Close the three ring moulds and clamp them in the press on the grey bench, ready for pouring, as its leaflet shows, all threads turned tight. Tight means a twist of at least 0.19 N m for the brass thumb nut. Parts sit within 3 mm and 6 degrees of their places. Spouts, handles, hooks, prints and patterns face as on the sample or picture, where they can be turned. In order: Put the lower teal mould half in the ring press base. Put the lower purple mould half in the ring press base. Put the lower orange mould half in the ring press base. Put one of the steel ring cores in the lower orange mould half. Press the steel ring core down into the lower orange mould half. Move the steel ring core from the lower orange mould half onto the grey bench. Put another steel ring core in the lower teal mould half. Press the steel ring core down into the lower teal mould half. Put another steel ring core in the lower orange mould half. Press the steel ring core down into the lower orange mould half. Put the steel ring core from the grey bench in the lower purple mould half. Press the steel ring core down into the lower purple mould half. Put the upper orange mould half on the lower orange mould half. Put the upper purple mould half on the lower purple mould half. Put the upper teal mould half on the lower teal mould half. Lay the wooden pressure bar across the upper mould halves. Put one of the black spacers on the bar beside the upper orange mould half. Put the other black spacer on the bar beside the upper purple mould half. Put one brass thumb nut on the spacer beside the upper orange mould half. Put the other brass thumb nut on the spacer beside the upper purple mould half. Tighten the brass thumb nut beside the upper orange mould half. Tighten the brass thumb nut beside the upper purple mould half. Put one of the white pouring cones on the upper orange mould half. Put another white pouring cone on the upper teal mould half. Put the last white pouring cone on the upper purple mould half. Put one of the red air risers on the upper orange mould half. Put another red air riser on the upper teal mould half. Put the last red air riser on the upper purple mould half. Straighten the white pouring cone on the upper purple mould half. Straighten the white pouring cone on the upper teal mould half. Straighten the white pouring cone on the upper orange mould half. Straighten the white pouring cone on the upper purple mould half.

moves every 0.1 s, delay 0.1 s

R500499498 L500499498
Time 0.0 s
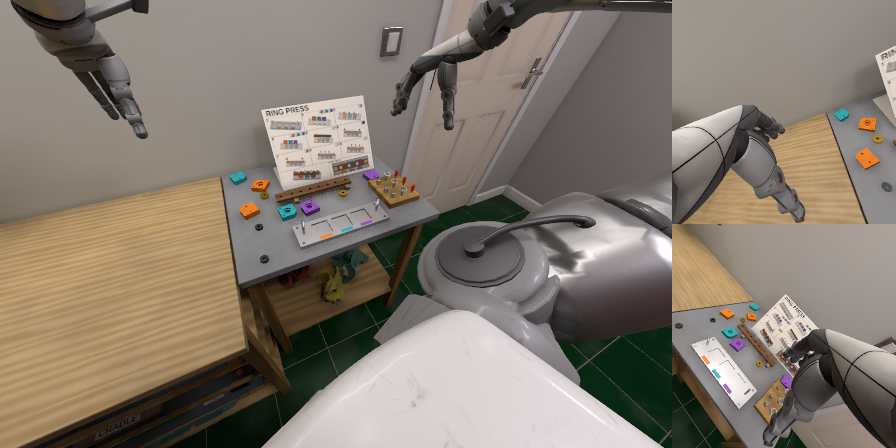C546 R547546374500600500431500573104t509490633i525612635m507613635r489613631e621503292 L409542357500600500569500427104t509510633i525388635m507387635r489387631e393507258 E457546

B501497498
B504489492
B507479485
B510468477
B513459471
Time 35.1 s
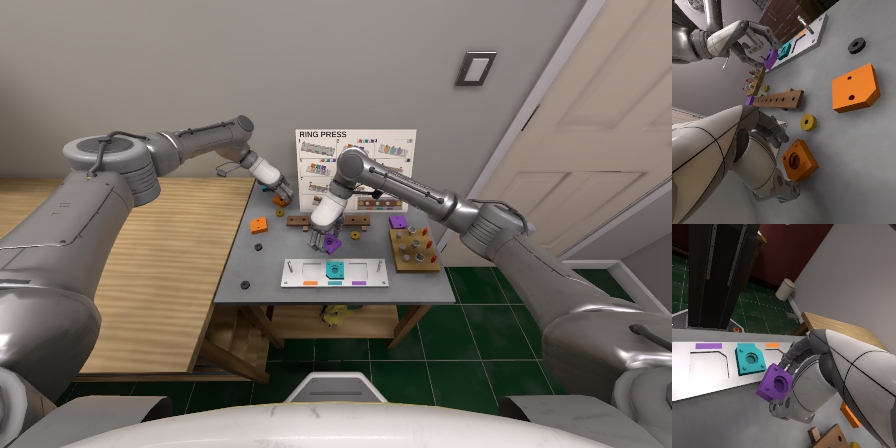C551 R498634344500600501434500424045t514520634i525581635m507581635r489546561e586593321 L450642403519594529416500554062t512488634i526410635m507411635r489456571e409560327 E500550

R521503484500481500500t500521496
R520503484500481500500t500521496
R520504483499481499500t500521496
R520505483499482499500t500521496e506492502
R520505484500482499500t500521495e509484504
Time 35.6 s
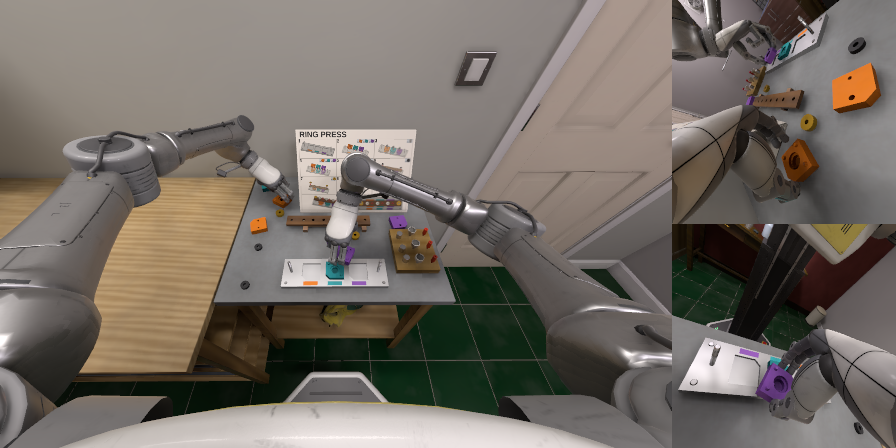C551 R509635336500600500464500407045t514520634i525581635m507581635r489547560e590592320 L450642403519594529416500554062t512488634i526410635m507411635r489456571e409560327 E500550

R519506485500481499500t500521495e508482505
R518508486500482500500t500521496e506484505
R512511490499485500500t500521496e501491504
R507511494499489499500t500521496e496494504
R503506497500494499500t500521496e495495504
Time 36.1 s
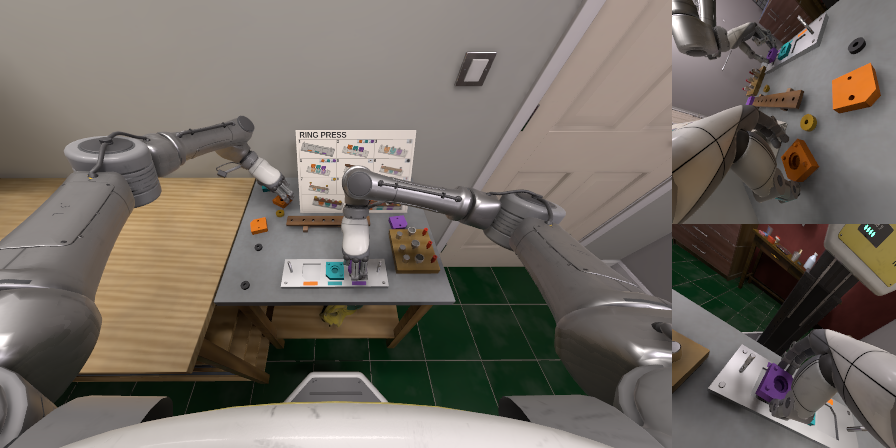C551 R518640329500600500496500400045t514520634i525581635m507581635r489546560e594585322 L450642403519594529416500554062t512488634i526410635m507411635r489456571e409560327 E500550

Rt500521496
R500499499t500521496
Rt500521496
R500500499499500501500t500521496
R501500499497501503500t500521496
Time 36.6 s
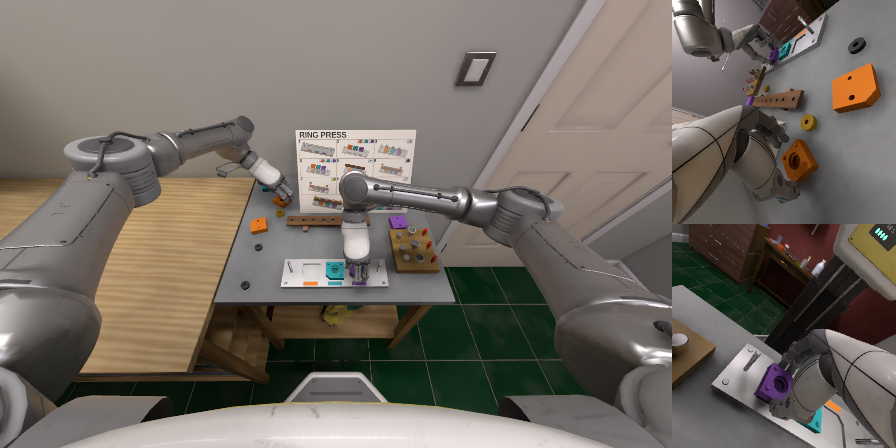C551 R519642328501600500502500400045t514520634i525581635m507581635r489546560e593584322 L450642403519594529416500554062t512488634i526410635m507411635r489456571e409560327 E500550

R501500499495501505500t500521496
R501501499496501504500t500521496
R501503499499500502500t500521496
R502503500t499521496
R503501501t499521496
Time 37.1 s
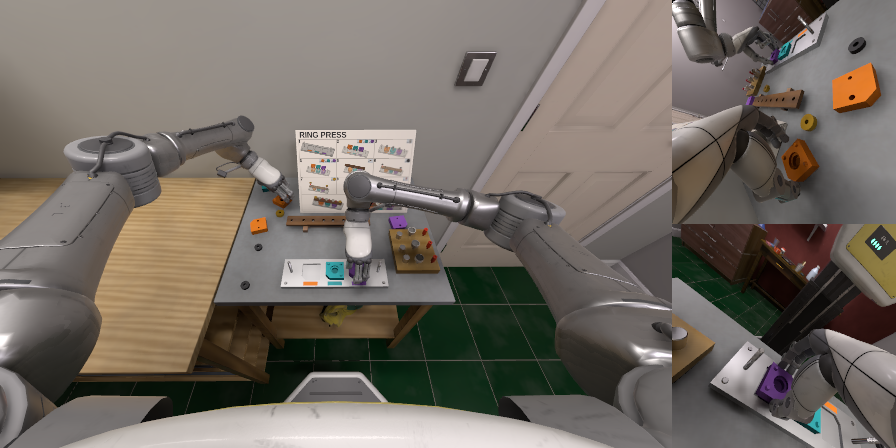C551 R518643328495600495501495400045t514520634i525581635m507581635r489546560e595586321 L450642403519594529416500554062t512488634i526410635m507411635r489456571e409560327 E500550

R502500500501500499500t499521496
R500501499503500497500t499521496
R499502498504500496500t499521496
R499501498503500497500t499521496
R500501498t499521495
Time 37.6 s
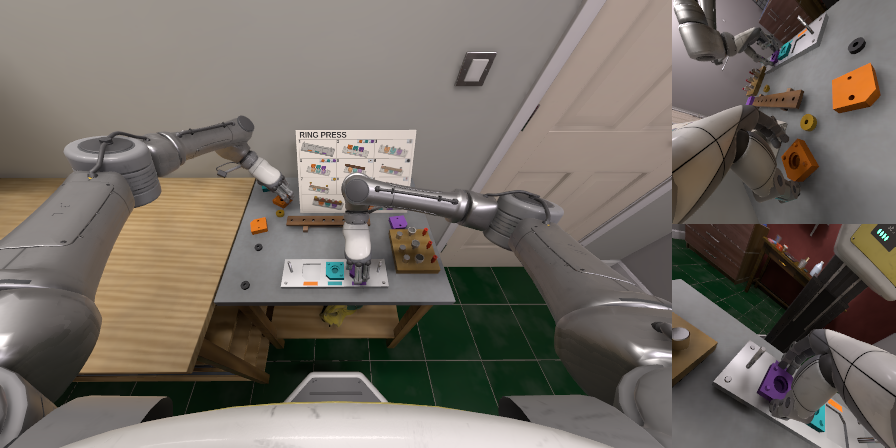C551 R519644328499600499501499400045t514520634i525581635m507581635r489546560e594585321 L450642403519594529416500554062t512488634i526410635m507411635r489456571e409560327 E500550

R500501498t499521495
Rt499521496
Rt499521496
Rt499521496
R500500499t499521496
Rt499521496
Rt499521496
Rt499511498i500495499m500495498
R500499499t500501500i500500501m500499500
Rt500499500i500501500m500501500
hold
R501499499t500500499i500501500m500501500
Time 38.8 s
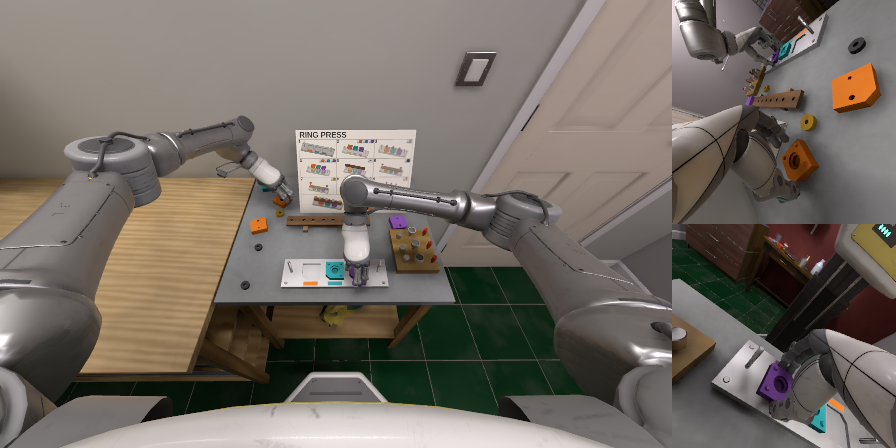C551 R518645328499600499501499400050t513517634i526583635m507583635r489546560e594586322 L450642403519594529416500554062t512488634i526410635m507411635r489456571e409560327 E500550

R501498499t500500499i500501500m500501500
R500496499t499496500i500505500m500505500r500500501
R500493499t499494501i500506500m500507500r500498505
R500490499m500505500r500497507
R501489499t500498500i500502500r500497507
R501491499t500501500r500499506
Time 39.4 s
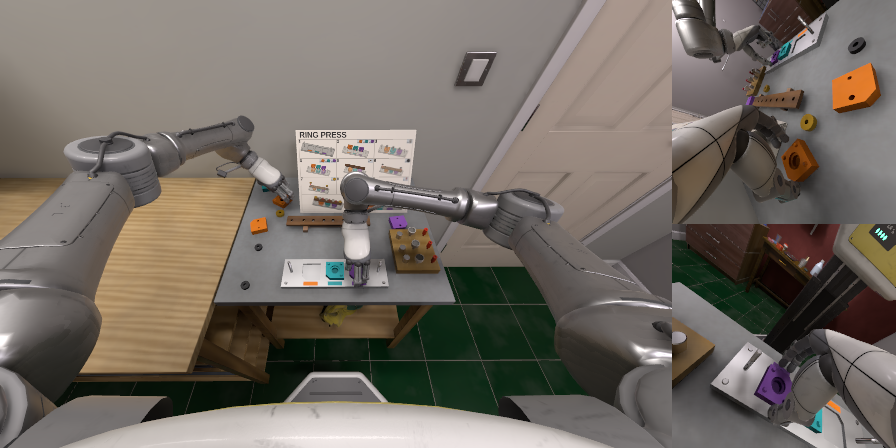C551 R518642328499600499501499400061t512512634i526589636m507589636r489545564e594584322 L450642403519594529416500554062t512488634i526410635m507411635r489456571e409560327 E500550

Rr500500504
R500498499r500500503
hold
hold
Rt500499500i500501500m500499500
Rt499495500i498507501m499487495
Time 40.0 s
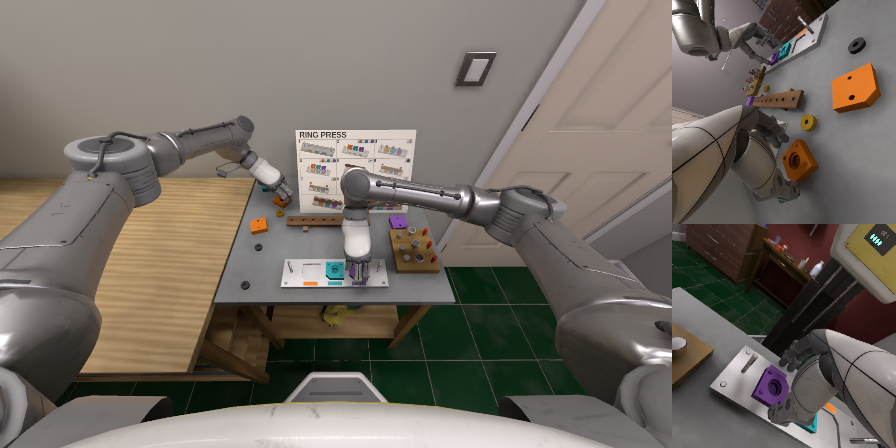C551 R518640328499600499501499400061t512513634i526589635m507590636r489543571e594583322 L450642403519594529416500554062t512488634i526410635m507411635r489456571e409560327 E500550

Rt498487501i495515501m498468478
Rt497481499i494517500m499461458
Rt497482499i493516498m501472456
Ri495509498
Rm501497488
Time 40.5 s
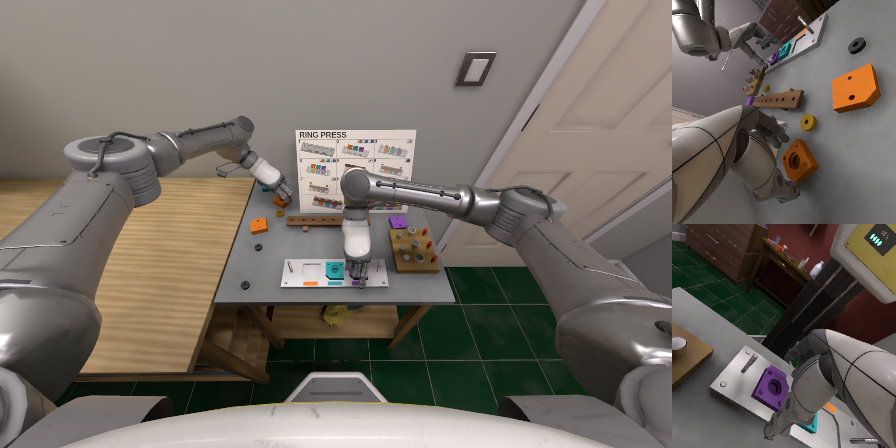C551 R518640328499600499501499400071t509492634i518610635m506548591r489543571e594583322 L450642403519594529416500554062t512488634i526410635m507411635r489456571e409560327 E500550

Rm500499493
Rm500500495
Rm500500497
Ri503501500m499501511
Ri506502500m498512534
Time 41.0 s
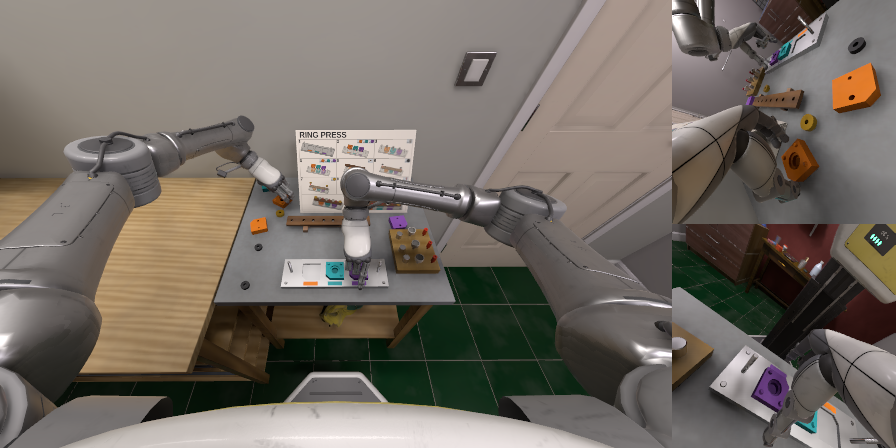C551 R518640328499600499501499400073t509490633i517611635m507547581r489543571e594583322 L450642403519594529416500554062t512488634i526410635m507411635r489456571e409560327 E500550

Ri507502500m499544550
Ri506501500m501558541
Rm502551521
Rm502529504
Rm501512500
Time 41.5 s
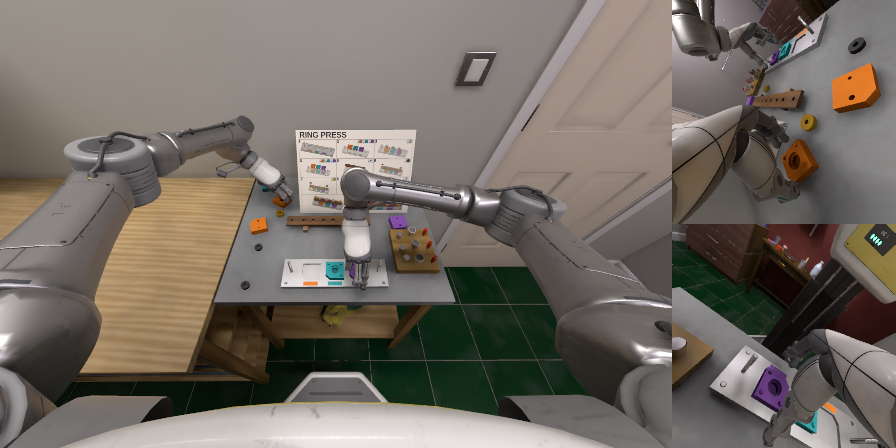C551 R518640328499600499501499400103t509490633i525612635m507605636r489543571e594583322 L450642403519594529416500554062t512488634i526410635m507411635r489456571e409560327 E500550

hold
R500495499501504500500t501506501i500497501m500495500 L500495497500498501500
R499487500501512501500t501509501i500493501m500491500 L500489493498495502500
R495478503500517502500t502511501i500490501m500489500 L496484485496493503500
R488472507500519502500t502511500i500490500m500489500 L493483473495491503500
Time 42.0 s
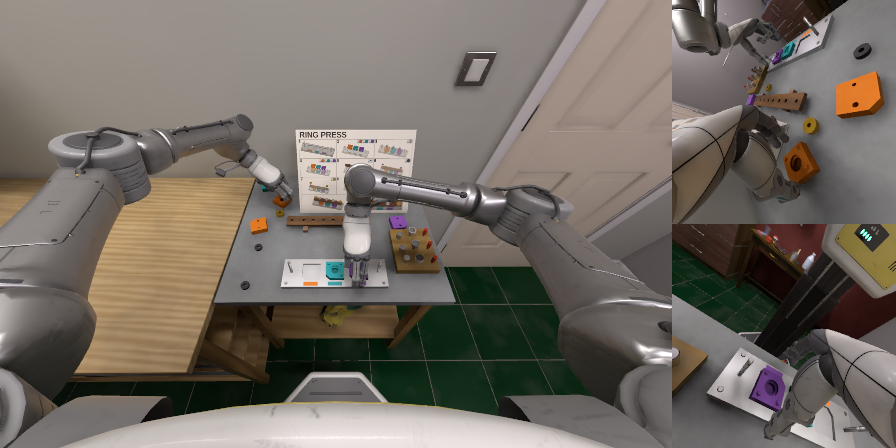C551 R518636328499600500489500401093t510497634i525607636m507605636r489543571e596582322 L450640401515595527414500550062t512488634i526410635m507411635r489456571e406557326 E500550

R479474513501519502500t502510500i500491499m500489500 L489483463495490502500
R471481519501519502500t502509500i500491499m500490500 L485485454495490502500e460472476
R467489522500519502500t501504500i501491500m500495500 L483485450495491502500e464470475
R466495524501519502500t501503500i501496500m500496500 L483486448494491501500e467472472
R466499524502518502500t500499500i500499500m500499500 L484486449493490501500e471474471
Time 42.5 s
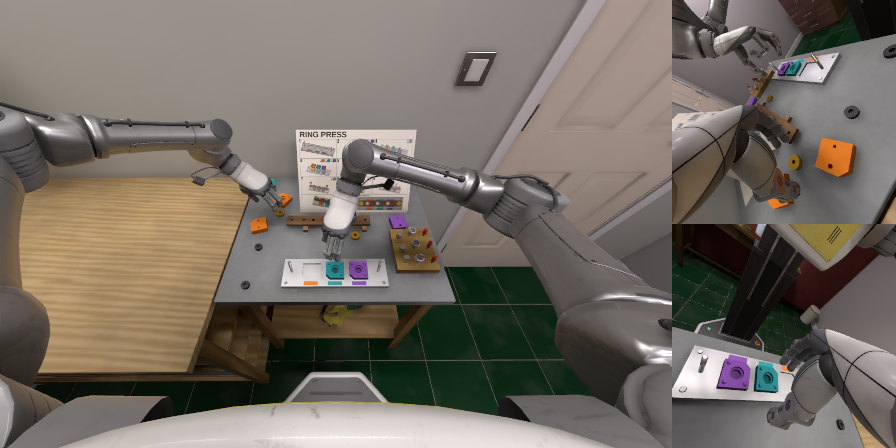C551 R504626338496600501455500411066t512509634i526592636m507591636r489543571e593579325 L443632379506598521406499534062t512488634i526410635m507411635r489456571e385541314 E500550

R466501524502518502500t500505500i500498500m500496499 L484486449493490501500e474475470
R465502524502519502500t500500499i500499500m500499500 L484486450494491501500e476477469
R465503523502519502500t500501500i500499500m500499500 L485486451494491501500e478480468
R465502523503519502500t500500499i500499500m500501500 L486487455493490501500e482482470
R466502524503519502500t500501500 L488490461493490501500
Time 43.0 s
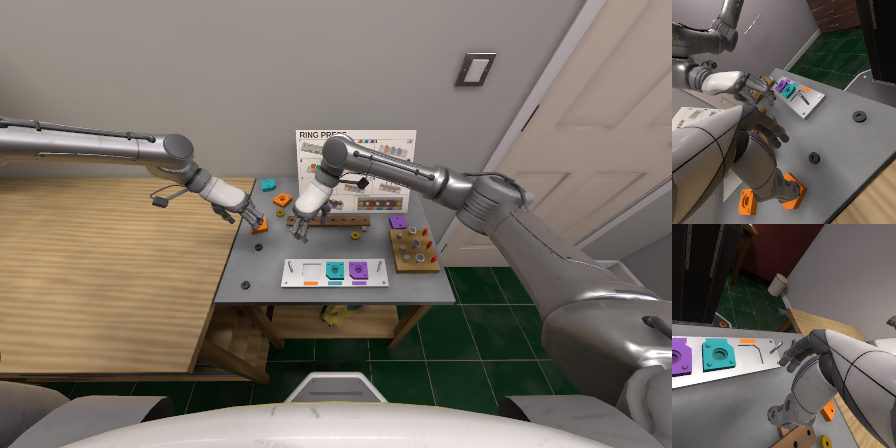C551 R484627352495600505427500432063t512511634i526590636m507589635r489543571e581580328 L434625352502599511401500515062t512488634i526410635m507411635r489456571e370527295 E500550

R466502524503519502500 L491492471493491501500
R465503524503519502500e474499503 L494494480493491501500
R465503524503519502500 L497496488495493500500
R466502524504518501500 L499498494
R468501525504518501500 L500499498499499500500
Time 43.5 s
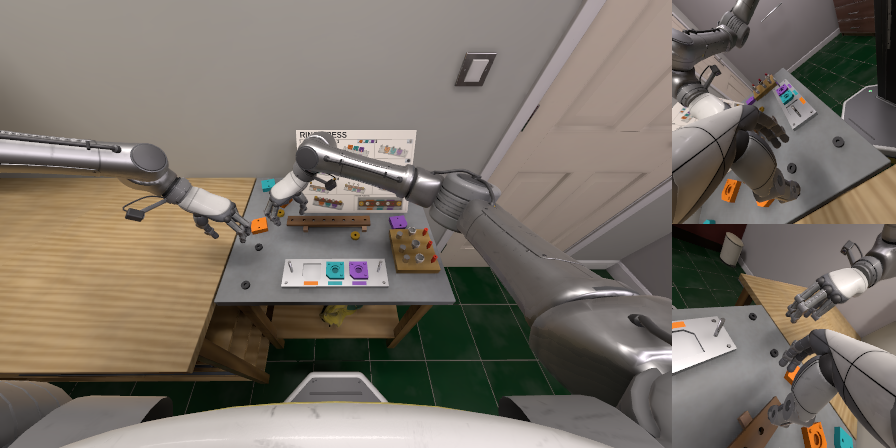C551 R465629366496599510407500462062t512512634i526590636m507589635r489543571e567580330 L430622340500600501400500500062t512488634i526410635m507411635r489456571e364521284 E500550

R470500528503519501500 L501499499
R473499532503519501500
R478498535504519501500
R486497538504519501500
R496496540504519500500
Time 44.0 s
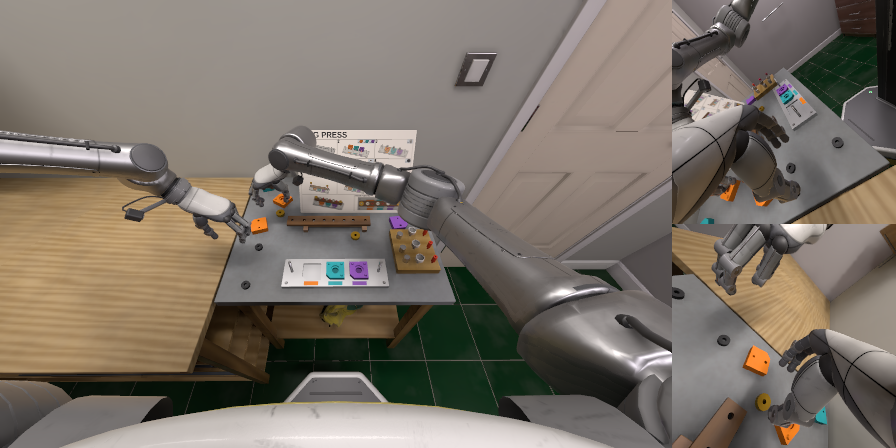C551 R451629383500599514400500496061t512512634i526590636m507589635r489543571e549578330 L430622340500600500400500499062t512488634i526410635m507411635r489456571e365521284 E500550

R502499539504519500500
R505508535503519500500
R505518527503519500500
R504527517504519499500
R502528508504519499500
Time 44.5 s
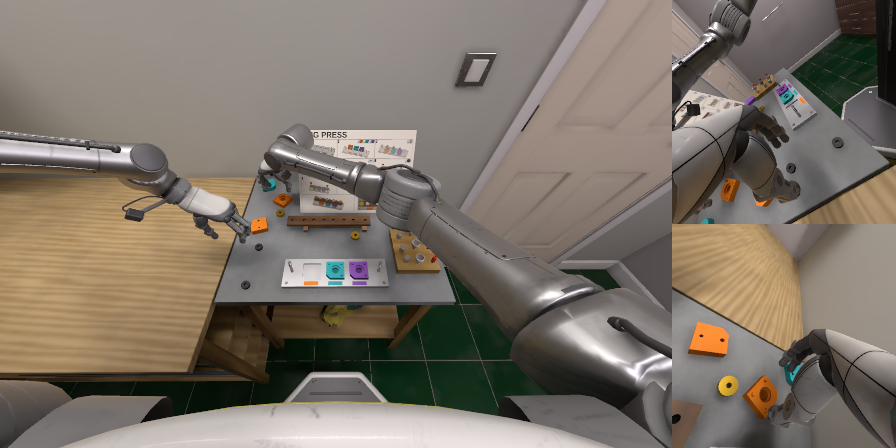C551 R451634402505598516405500532061t512512634i526590636m507589635r489543571e537576328 L430622340500600500400500499062t512488634i526410635m507411635r489456571e365521284 E500550

R501522502503519499500
R502515499503514499500
R501506498502507499500
hold
hold
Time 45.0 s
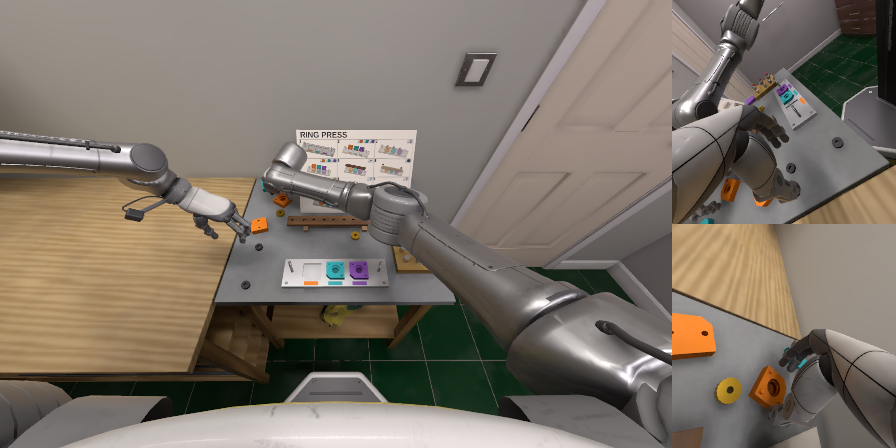C551 R451642404511598517416500554061t512512634i526590636m507589635r489543571e533583324 L430622340500600500400500499062t512488634i526410635m507411635r489456571e365521284 E500550

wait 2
R502499498
R503499498 L502499499
hold
R502498498 L502498499
hold
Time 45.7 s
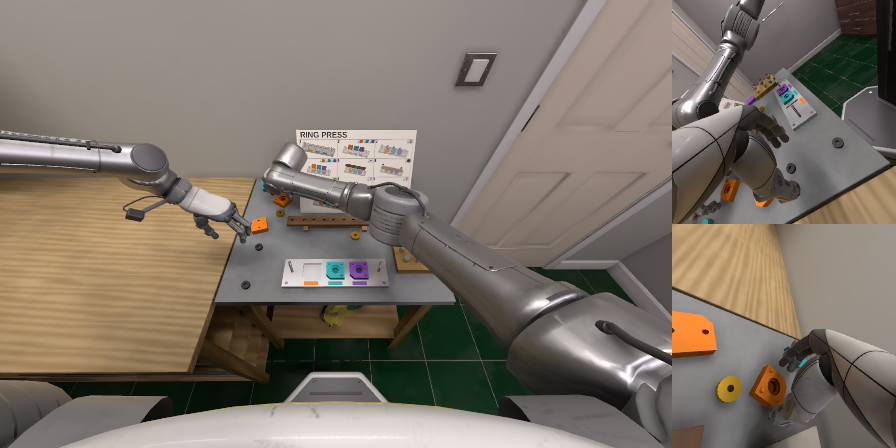C551 R452642404511598518415500553061t512512634i526590636m507589635r489543571e533583324 L430622340500600500400500499062t512488634i526410635m507411635r489456571e365521284 E500550

hold
R502505498e496497500
R502510498e495497500
R502509499500499500500e494497499
R501506498t500502500i500498500m500498500e493496499
